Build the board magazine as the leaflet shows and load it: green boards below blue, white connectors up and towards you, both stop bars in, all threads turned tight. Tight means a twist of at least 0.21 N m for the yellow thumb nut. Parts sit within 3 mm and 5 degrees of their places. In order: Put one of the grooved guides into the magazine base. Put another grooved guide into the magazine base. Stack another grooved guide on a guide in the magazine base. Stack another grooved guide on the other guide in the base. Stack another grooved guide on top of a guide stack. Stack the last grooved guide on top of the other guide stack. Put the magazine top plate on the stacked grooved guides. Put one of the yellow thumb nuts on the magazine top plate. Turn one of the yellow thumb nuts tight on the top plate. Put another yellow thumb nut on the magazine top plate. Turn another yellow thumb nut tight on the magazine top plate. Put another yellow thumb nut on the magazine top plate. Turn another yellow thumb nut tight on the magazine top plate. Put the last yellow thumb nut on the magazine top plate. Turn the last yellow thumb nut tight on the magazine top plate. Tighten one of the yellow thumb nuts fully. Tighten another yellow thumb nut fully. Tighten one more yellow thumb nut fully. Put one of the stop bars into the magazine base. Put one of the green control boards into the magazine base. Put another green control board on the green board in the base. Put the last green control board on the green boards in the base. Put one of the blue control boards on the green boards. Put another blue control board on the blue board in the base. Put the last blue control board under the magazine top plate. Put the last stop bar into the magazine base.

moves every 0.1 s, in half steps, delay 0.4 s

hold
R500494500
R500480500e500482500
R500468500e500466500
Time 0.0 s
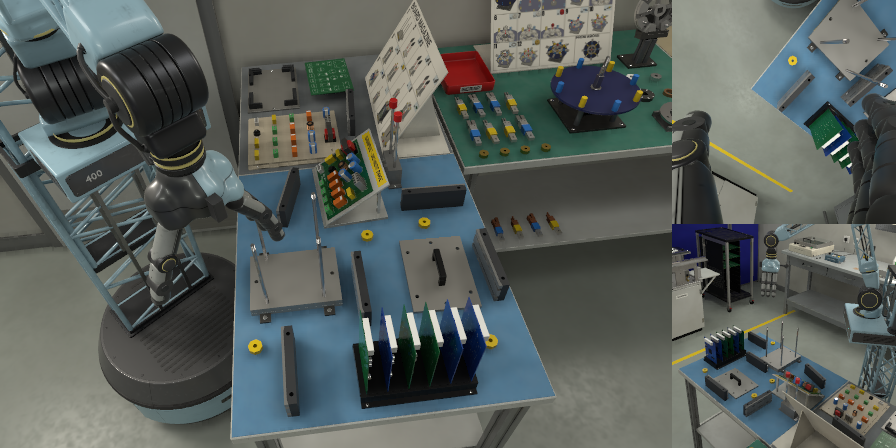C548 R451637358500600500572500570152t500408676i530590678m500590678r470590678e380515433

R500464500e501460498
R500478500e501474498
R500490500
hold
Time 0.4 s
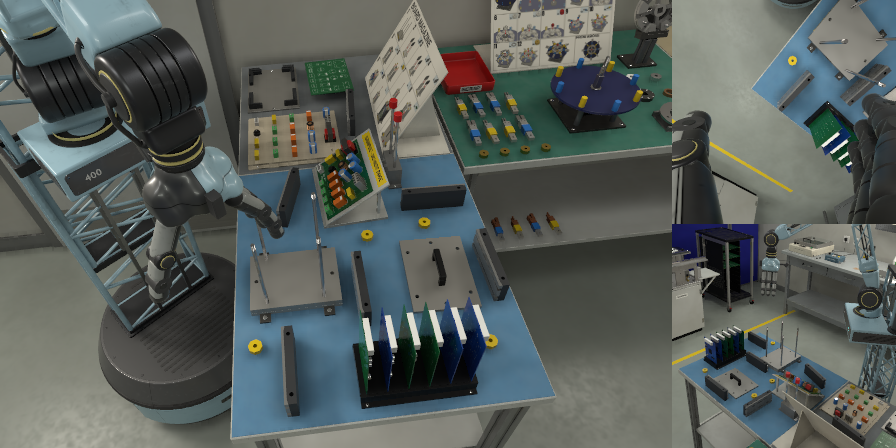C548 R451634358500600500572500570152t500408676i530590678m500590678r470590678e380514433

hold
hold
hold
B501500496
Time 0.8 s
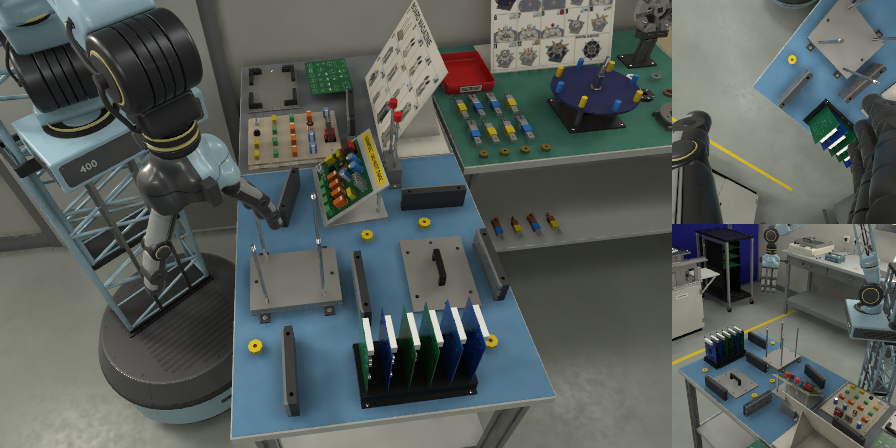C548 R451630358500600500572500570152t500408676i530590678m500590678r470590678e380508433

B504500484
B508500467
R498500496 B512499452
B514499444
R497500498 B514499445
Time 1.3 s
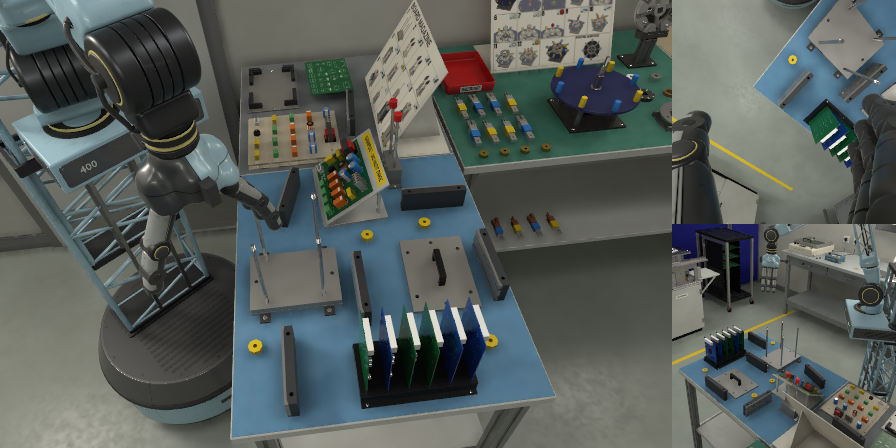C548 R450630357500600500572500569152t500408676i530590678m500590678r470590678e380508433

B512499454
B508500468
hold
R504498505
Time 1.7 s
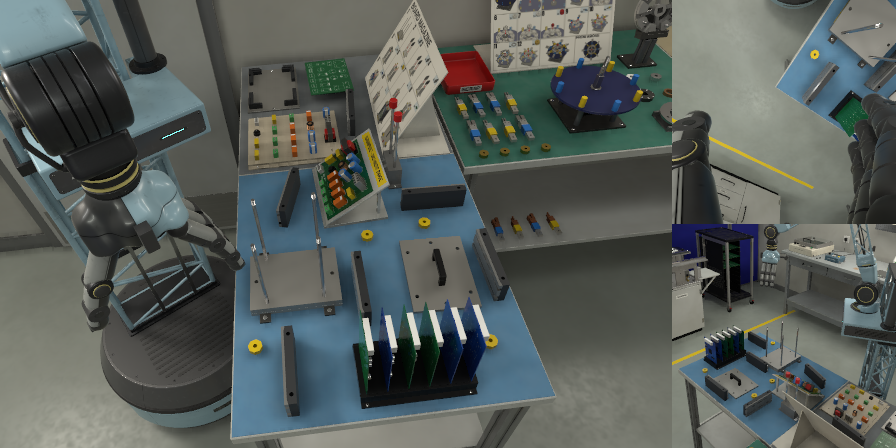C548 R435630340500600500581500559152t500408676i530590678m500590678r470590678e377508426

hold
hold
hold
hold
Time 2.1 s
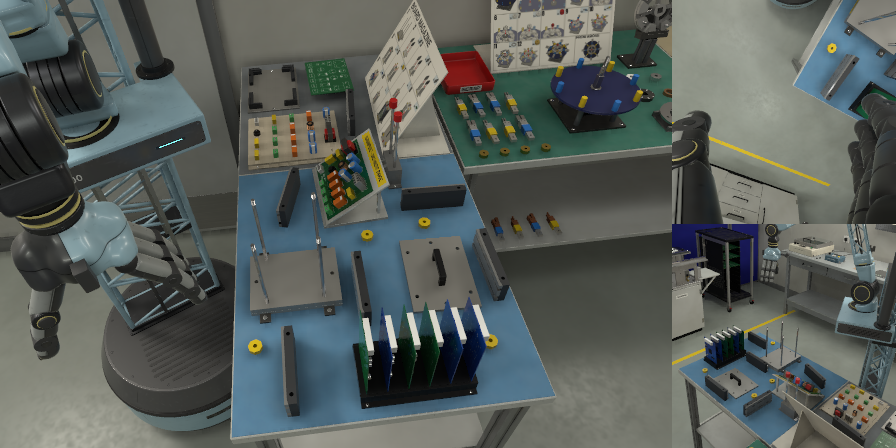C548 R426630331500600500585500553152t500408676i530590678m500590678r470590678e374508421

R500500500
hold
hold
hold
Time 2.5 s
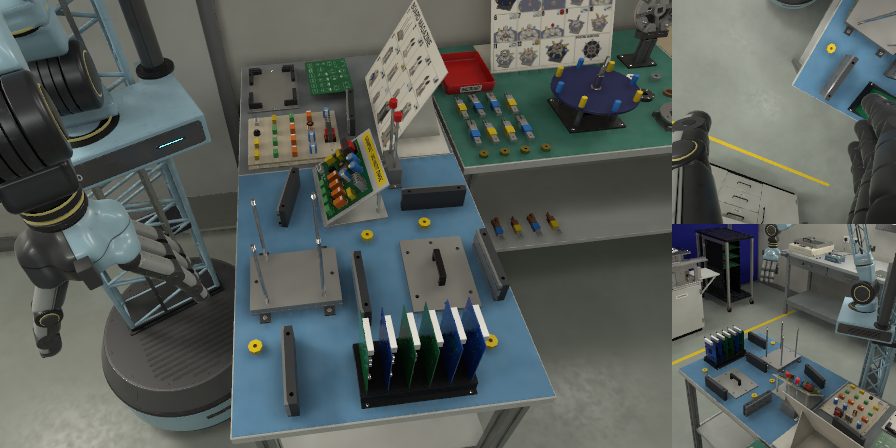C548 R427630332500600500585500553152t500408676i530590678m500590678r470590678e374508421

R514522508500504500500
R530548516501510498500t500504500i500496500m500496500r500496500
R549576525502514497500t500507500i500493500m500493500r500493500
R560592530502518497500t500510500i500490500m500490500r500490500
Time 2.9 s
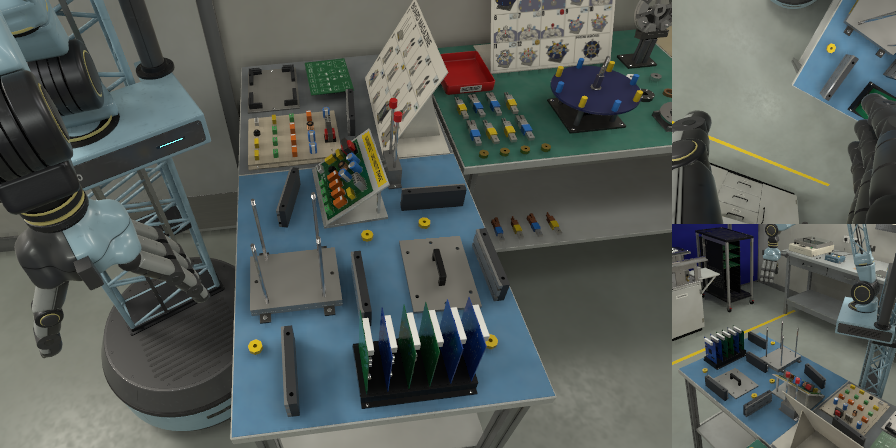C548 R427630332500600500585500553152t500408676i530590678m500590678r470590678e374508421

R566602535501520496500t500510499i500490499m500490499r500490499
R568606536501522496500t500509499i500490499m500490499r500490499
R568606536501520496500t500507500i500490500m500490500r500490500
R567606537501520496500t500506500i500490500m500490500r500490500
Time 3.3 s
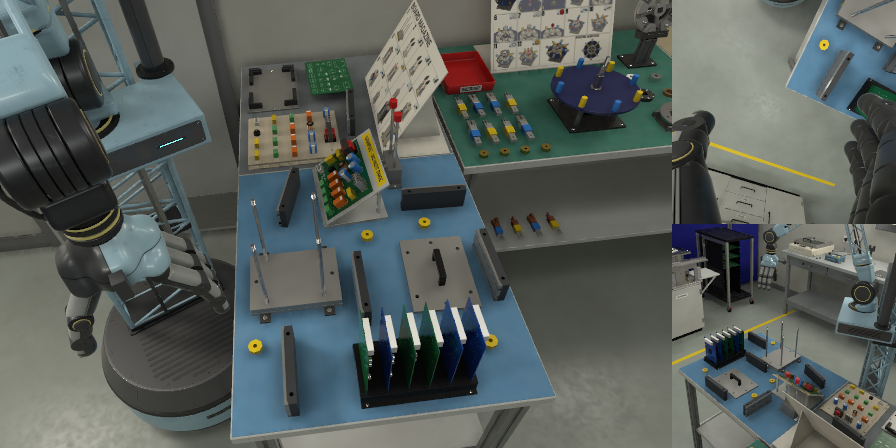C548 R434641335501600501589498546148t500413676i530584679m500584679r470584679e377510417

R568606536499520494500t500507500i500489500m500489500r500489500
R568604536500522493500t500507500i500489500m500489500r500489500
R565602536502522494500t500508499i500489500m500489500r500489500
R562598534501520496500t500508499i500489500m500489500r500489500
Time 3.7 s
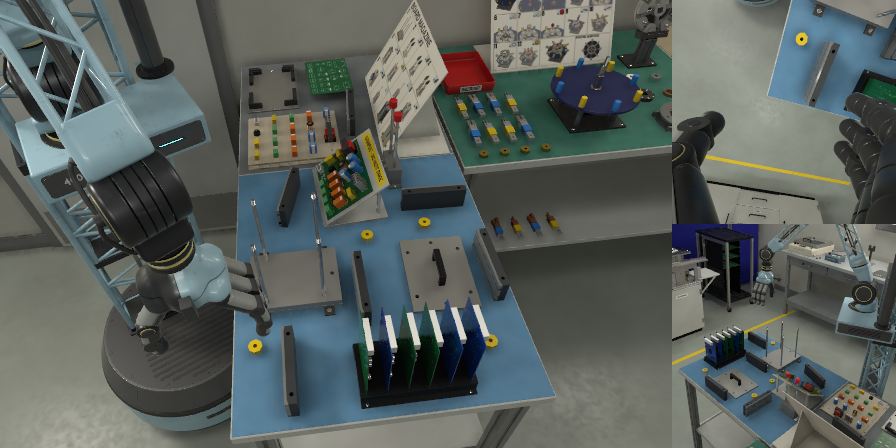C548 R448663342503600502595496532124t500423676i530571678m500571678r470571678e387516408

R552580527498514496500t500509500i500488500m500488500r500488500
R538556519498510496500t500509500i500488500m500488500r500488500
R517528510t500510500i500488500m500488500r500488500
R505510503500502497500t500511500i500488500m500488500r500488500
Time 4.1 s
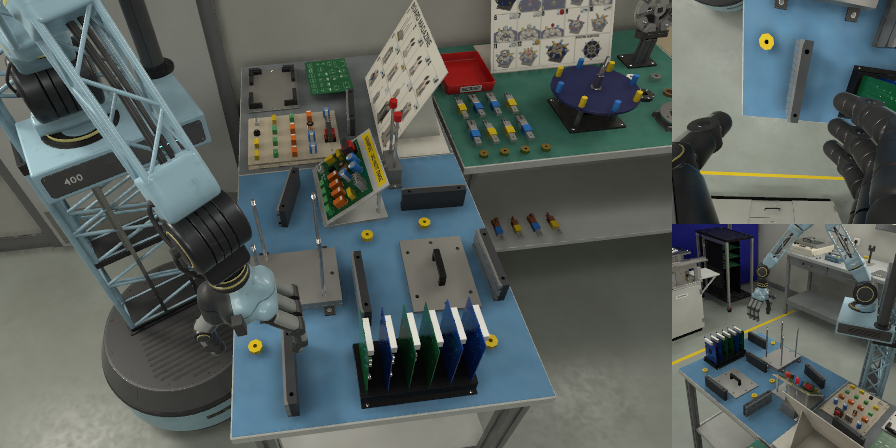C548 R462684350506600502598493517103t500432676i530558678m500558678r470558678e401525400

R500500500t500510500i500489500m500489500r500489500
Rt500510500i500489500m500489500r500489500
Rt500511500i500489500m500489500r500489500
Rt500512500i500495500m500495500r500495500
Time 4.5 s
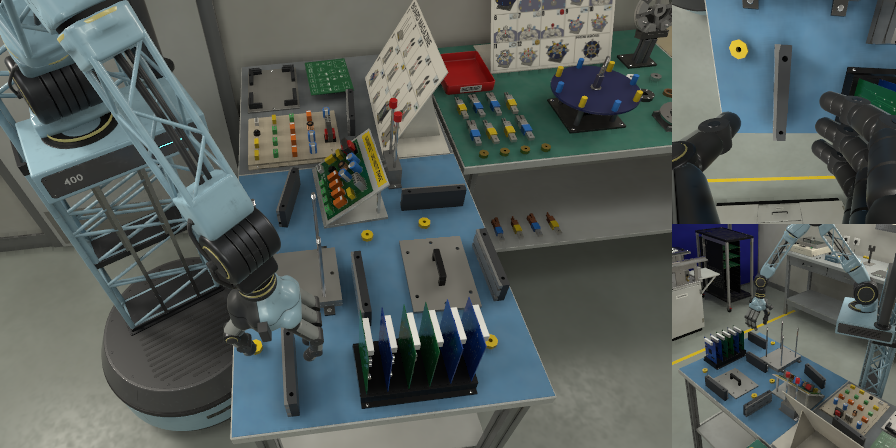C548 R468694353508600501599492511078t500442676i530544678m500544678r470544678e411532396

Rt500512500i500496500m500496500r500496500
Rt500512500
Rt500508500i500499500m500499500r500499500
Rt500506498i500495499m500495499r500495499
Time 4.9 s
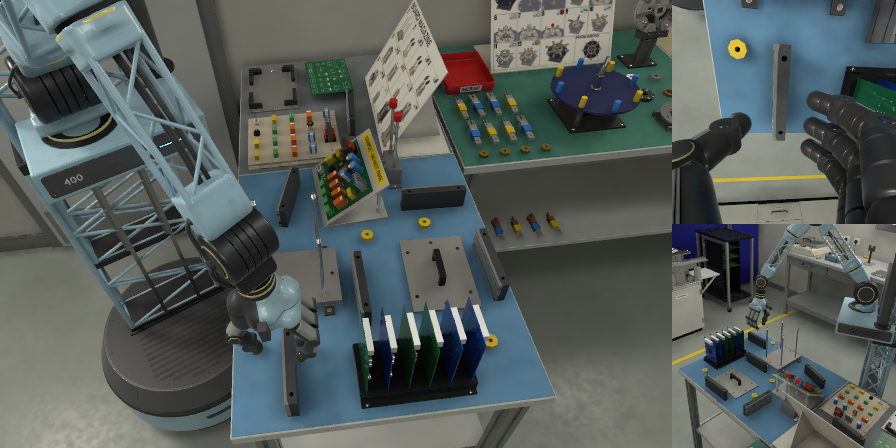C548 R468694353509600501599491511053t500454676i530530678m500530678r470530678e410532396

Rt500501500i500499500m500499500r500499500
Rt500504500
Rt500506499i500498500m500498500r500498500
Rt500499500i500501500m500501500r500501500
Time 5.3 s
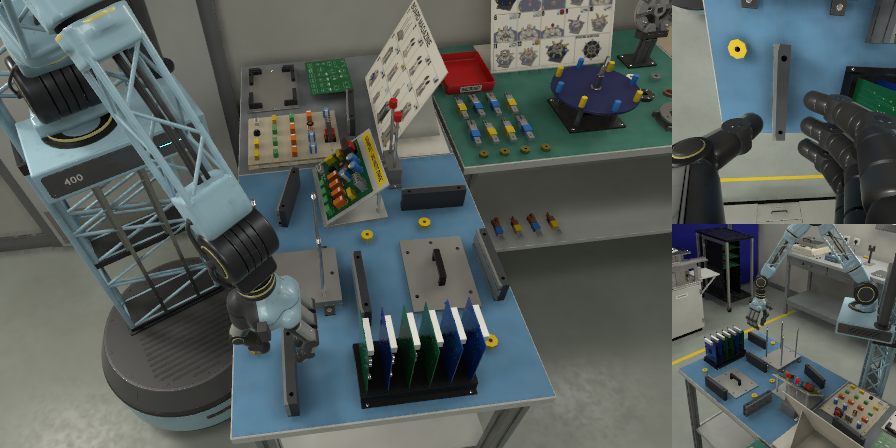C548 R468694353509600501599491511039t500466676i530528678m500528678r470528678e410532396

Rt500501500
hold
R500506500
R500524500
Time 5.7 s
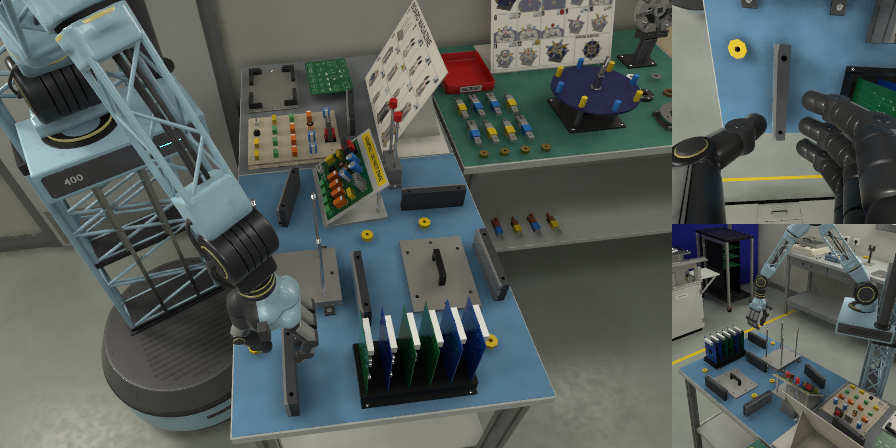C548 R468694353509600501599491511032t500470675i530526678m500526678r470526678e410532396

R502546501
R502566501
R500576503
R499576502
R497568500
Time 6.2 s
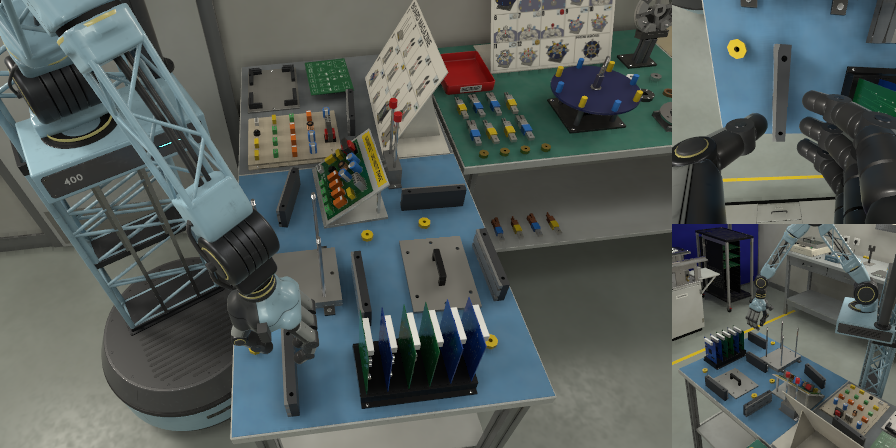C548 R468696353509600501599491511034t500470675i530527678m500527678r470527678e411533395

R498556499
R500540500
R500520500
R500506500
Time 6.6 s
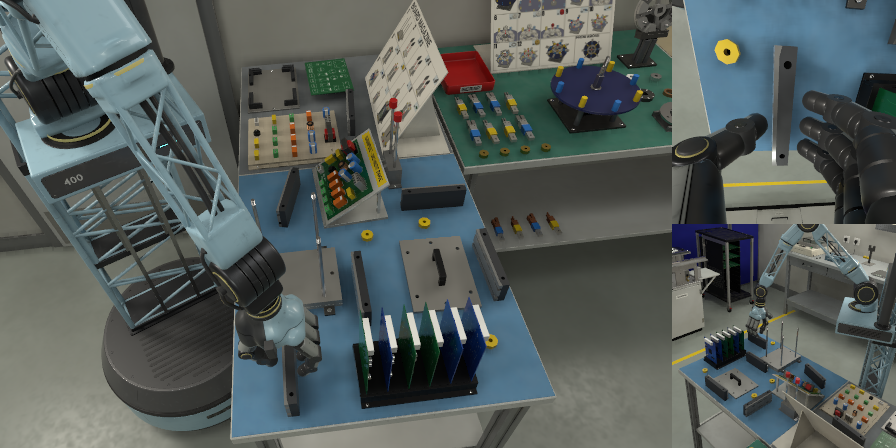C548 R469711353508600501599491511034t500470675i530527678m500527678r470527678e417541389

hold
hold
Rt500501500i500498500m500498500r500498500
Rt500504500i500496500m500496500r500496500
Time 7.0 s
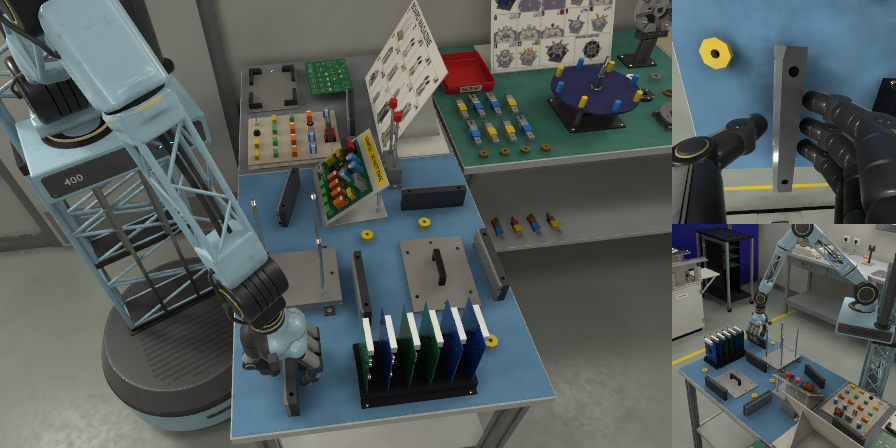C548 R469720353509600501599491511034t500470675i530527678m500527678r470527678e421547385

Ri500496500m500496500r500496500
Rt500504500i500496500m500496500r500496500
Rt500504500i500496500m500496500r500496500
Rt500504500i500496500m500496500r500496500
Rt500504500i500496500m500496500r500496500
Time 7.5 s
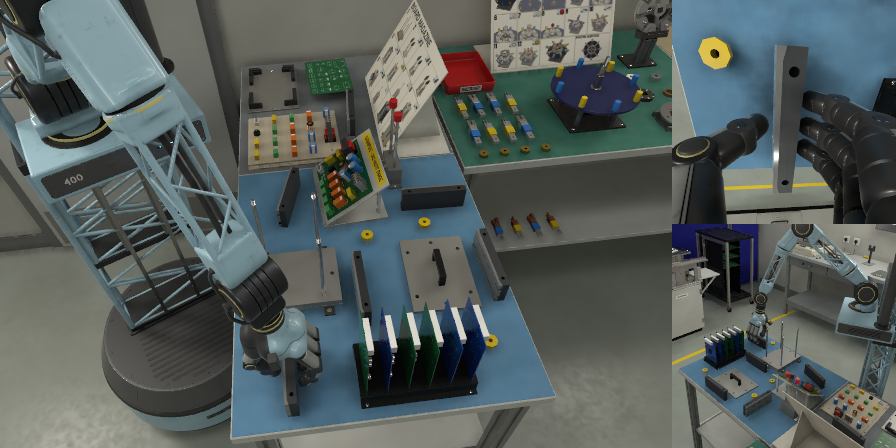C548 R469720353509600501599491511030t500472675i530525678m500525678r470525678e421547385

Rt500504500i500496500m500496500r500496500
Rt500501500i500499500m500499500r500499500
Rt500510496i500495498m500495498r500495498
Rt500519492i500491496m500491496r500491496
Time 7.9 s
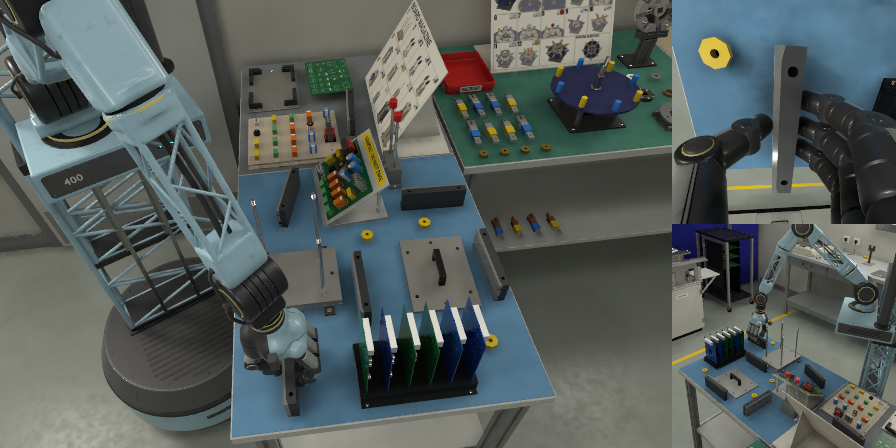C548 R469720353509600501599491511021t500476675i530521678m500521678r470521678e421547385

Rt500523489i500488495m500488495r500488495
R500490500t500522490i500489496m500489496r500489496
R500464500t500522490i500488496m500488496r500488496
R498430503500494500500
R491394513500472500500t500522491e450430543
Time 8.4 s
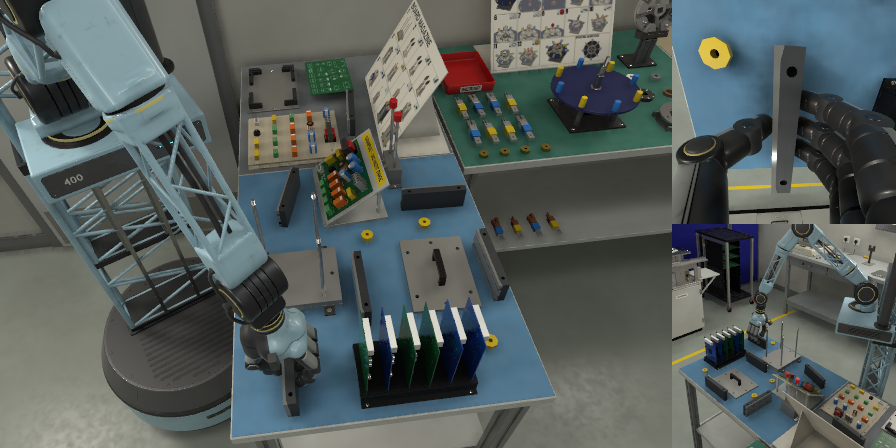C548 R469720353509600501599491511018t500478675i530519678m500519678r470519678e421548385

R484376526500448500500e429420545
R483368537500430500500
R484372547502420501500
R486374554502416501500
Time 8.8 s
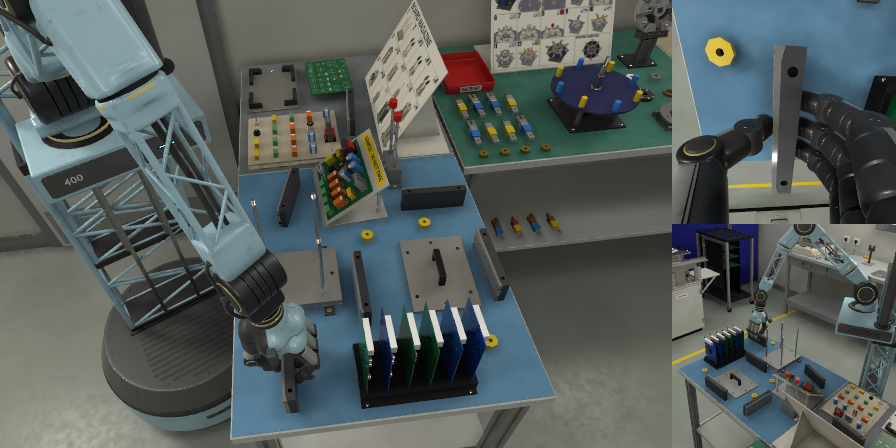C548 R469713353509600501599491512017t500478675i530519677m500519677r470519677e418543388

R488380565502416501500
R490388576502416501500
R494398591502416501500
R501416606502414501500
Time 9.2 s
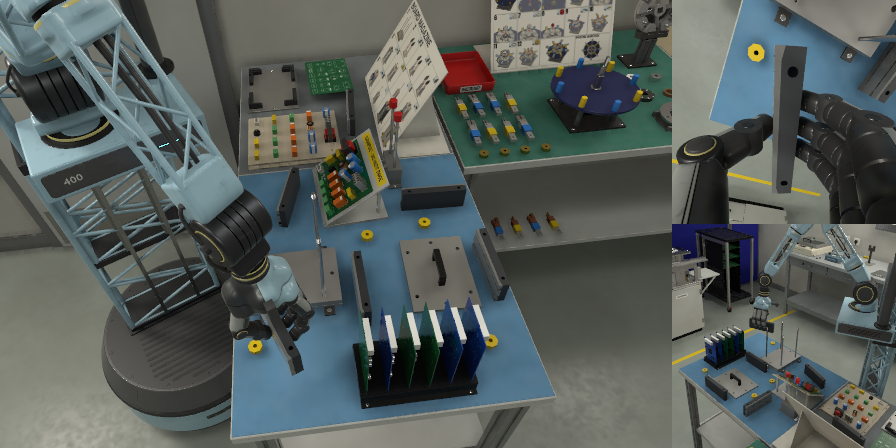C548 R465687360508600504584491554017t500478675i530519677m500519677r470519677e402527397

R506436619503420502500
R509462629503432502500
R513486634504450501500
R512508636503474500500
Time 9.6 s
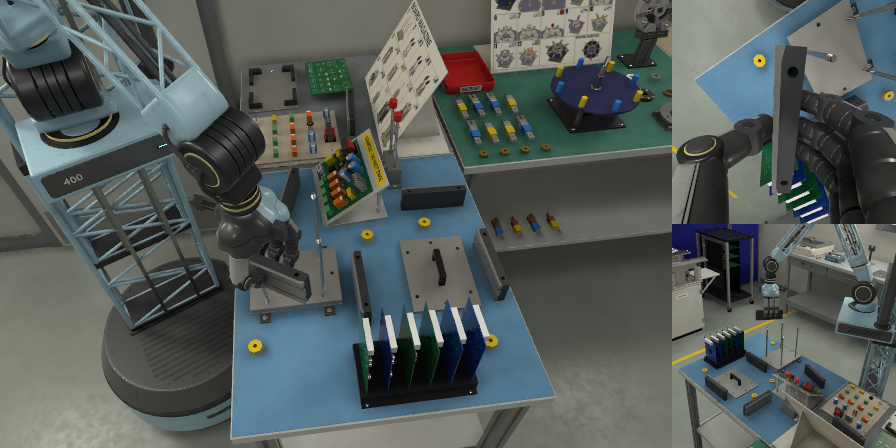C548 R463665376504600507540492591017t500478675i530519677m500519677r470519677e387515410

R510520625
R506522599
R502516567
R501508533
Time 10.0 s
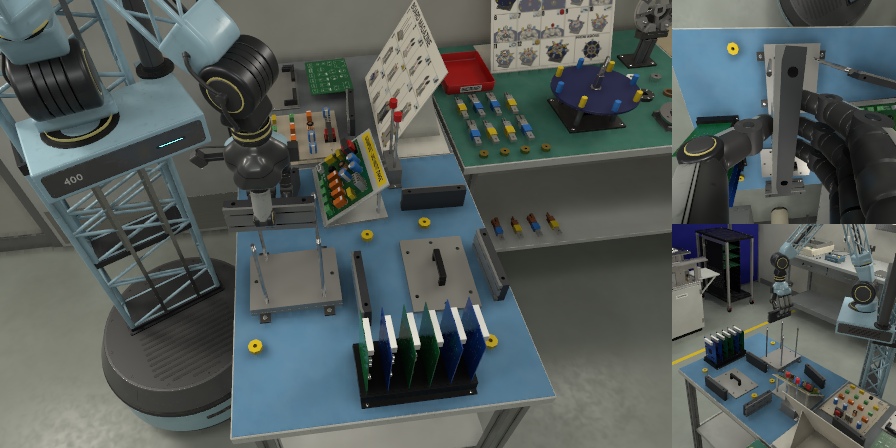C548 R465656401500600508493492599017t500478675i530519677m500519677r470519677e383509422

hold
R500500500
hold
hold
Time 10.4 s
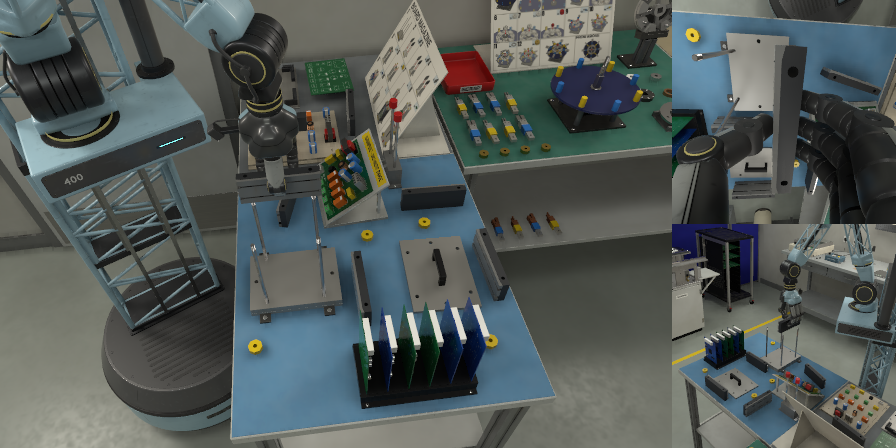C548 R466660422499600508489492599017t500478675i530519677m500519677r470519677e386508427

hold
R500502500
R500506503497500500500
R499508504496498499500
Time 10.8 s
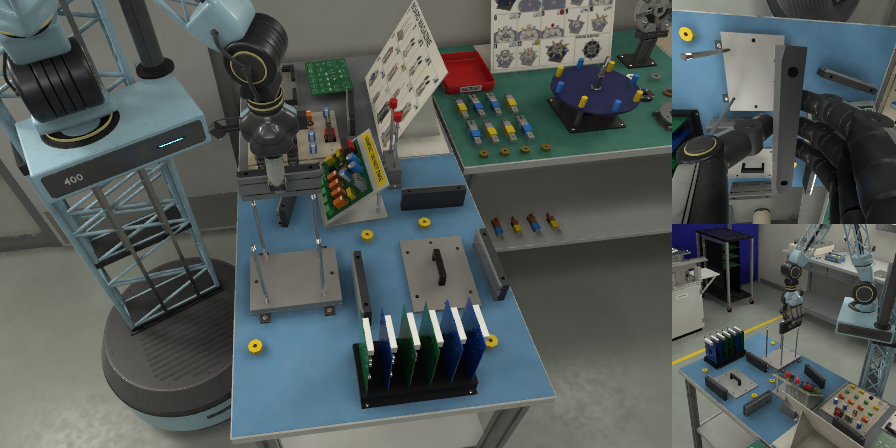C548 R466660423499600509490491599017t500478675i530519677m500519677r470519677e387509427

R499510504496498499500
R499510502497500500500
R500510500
R500510500
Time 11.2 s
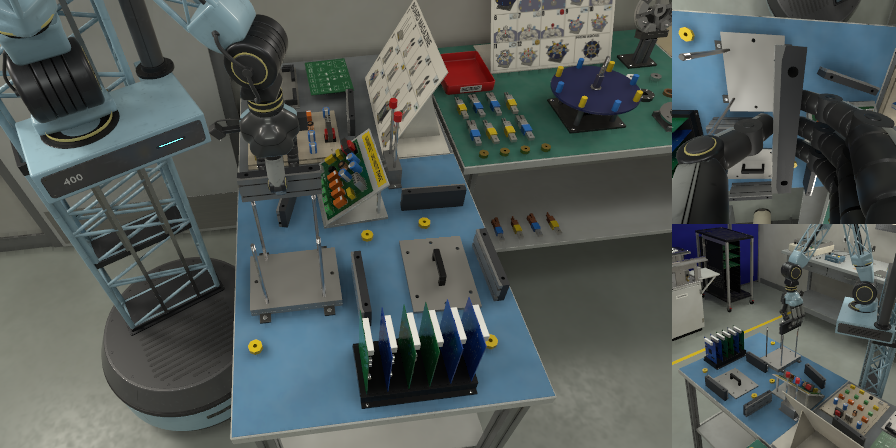C548 R466661423499600508489492599017t500478675i530519677m500519677r470519677e387509427

R499510502
R498508499498500499500
hold
hold
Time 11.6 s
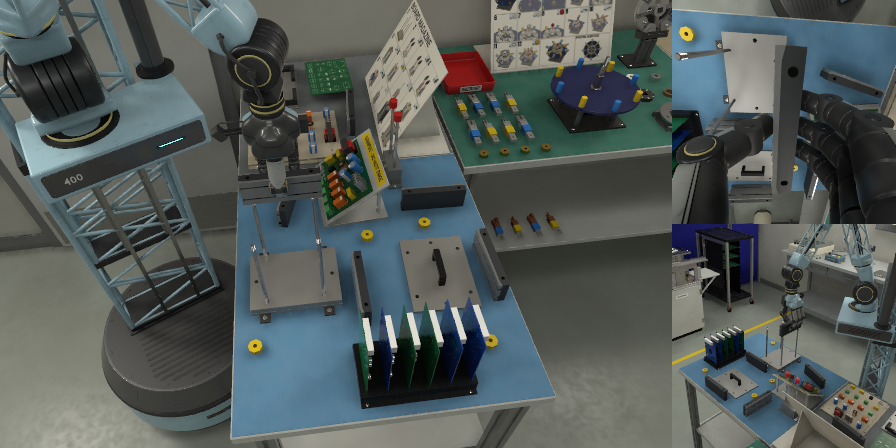C548 R466664424499600506489494599017t500478675i530519677m500519677r470519677e389509426

hold
R500514500
R500534500
R500560500
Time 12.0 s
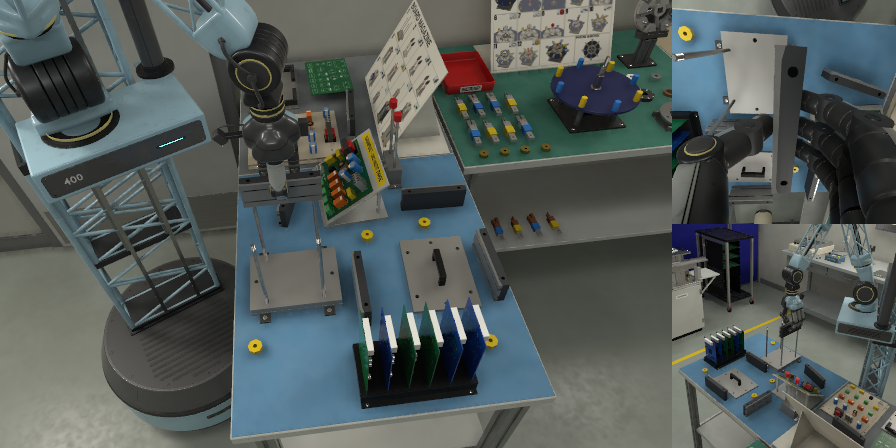C548 R466665424499600506489494599017t500479675i530519678m500519677r470519677e390510426

R498576499
R500586500
R500590500
R498590499
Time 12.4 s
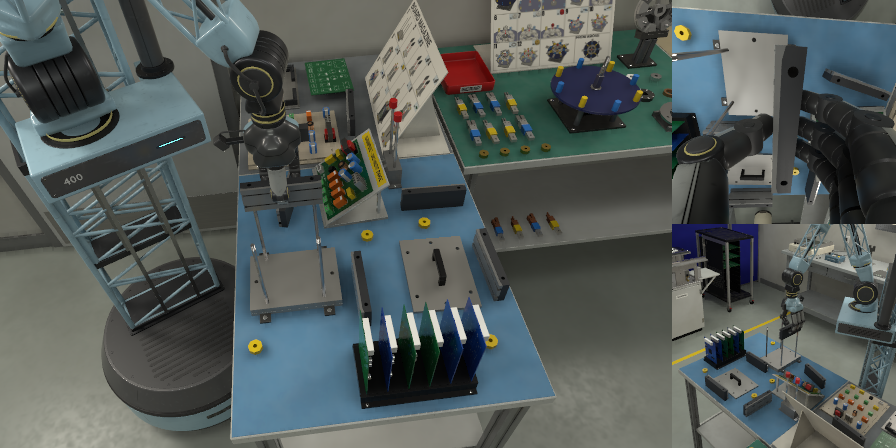C548 R466670424499600506489494599017t500479675i530519678m500519677r470519677e392511424

R498590499
R500590500e582550492
R500586500e580550501
R499566502e564540503
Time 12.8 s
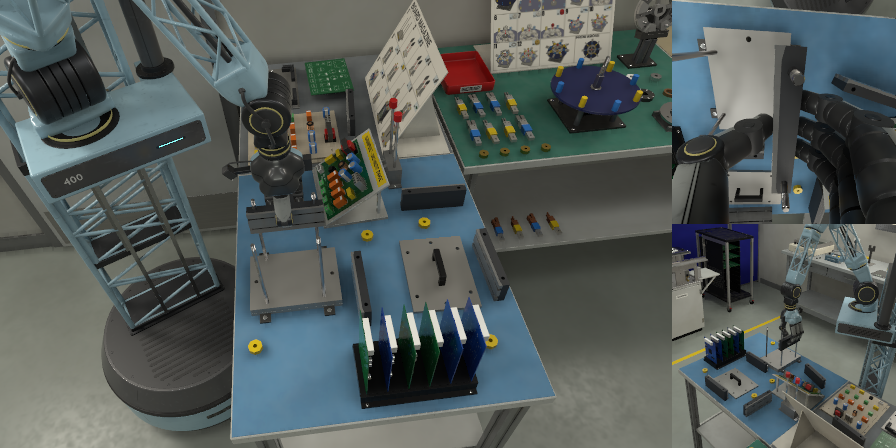C548 R466688424499600506489494599017t500479675i530519678m500519677r470519677e406519415

R498546499e545528505
R498530499e531520508
R500522500e523516509
R500512500e513508506
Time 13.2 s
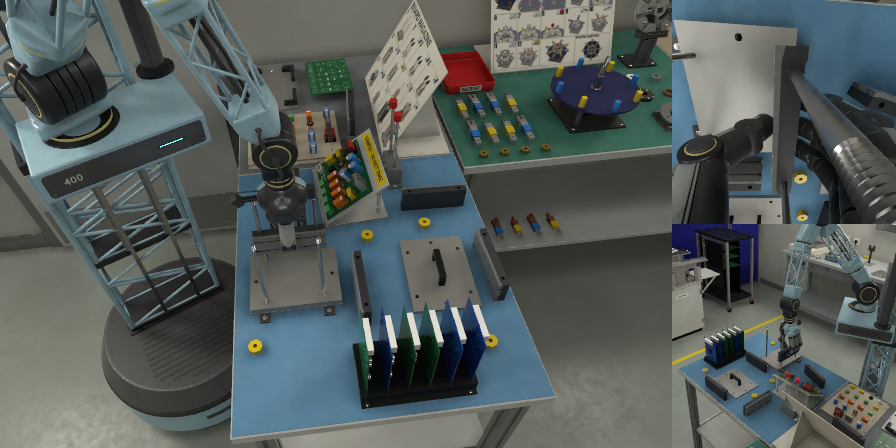C548 R466707423499600506489494599017t500479675i530519678m500519677r470519677e422530411

R498502499500500500500e505502503
R498498499
hold
R500500500t500516494i500491497m500491497r500491497
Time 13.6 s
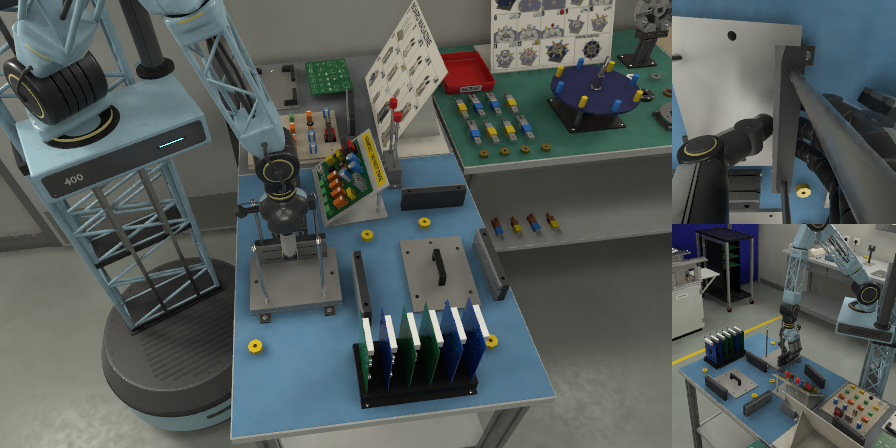C548 R466714423499600506489494599017t500479675i530519678m500519678r470519677e429535412

Rt500506498i500497499m500497499r500497499
Rt500499500i500501500m500501500r500501500
hold
Ri500501500m500501500r500501500
Rt500499500i500501500m500501500r500501500
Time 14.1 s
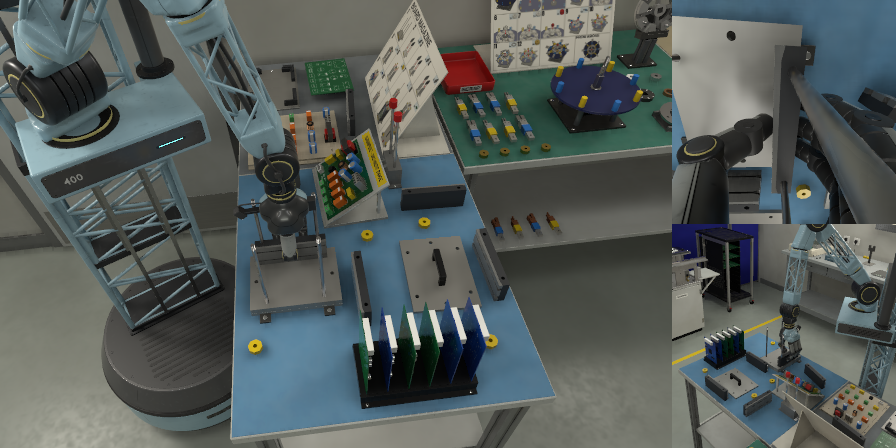C548 R466714423499600506489494599017t500478675i530519678m500519678r470519678e430535412

Rt500497500i500503500m500503500r500503500
Rt500494500i500506500m500506500r500506500
Rt500494500
Rt500496500m500504500r500504500
R498494499i500502500
R498472499
R500442500
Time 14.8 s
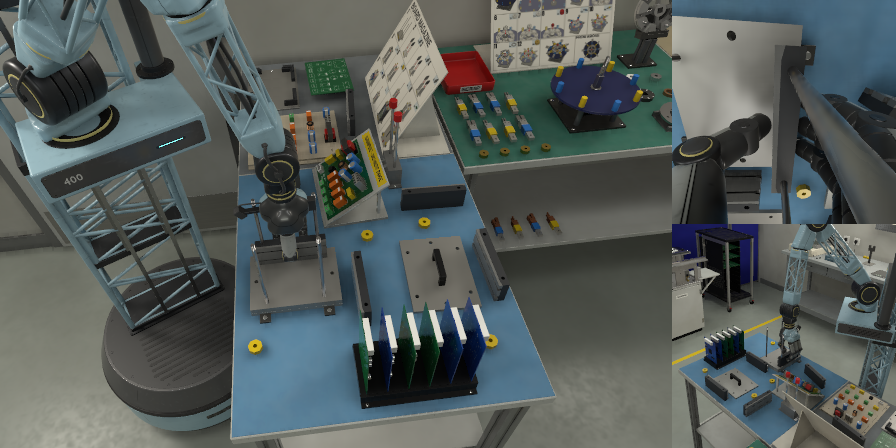C548 R466714423499600506489494599028t500473675i530525678m500525678r470525678e430535412

R500408500
R499386502
R500372500
R499370502
